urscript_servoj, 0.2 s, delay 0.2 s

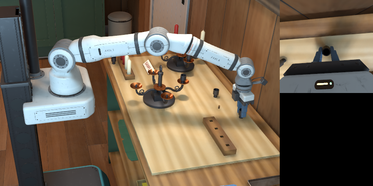R joints 20 71 39 2 64 -21, 790 -257 40, 10 0 -99, 1 -100 0, 26. Torso joints 489. Base. Camera -6 -1535 998, 22 83 -52, 97 -24 3
servoj([0.3484, 1.2420, 0.6756, 0.0383, 1.1253, -0.3690])
rq_move(195)
set_torso([0.489])
set_base([0.000, 0.000, 0.0000])

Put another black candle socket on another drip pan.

servoj([0.3499, 1.0913, 0.9032, 0.0401, 1.0476, -0.3741])
rq_move(208)
set_base([0.000, 0.000, 0.0003])
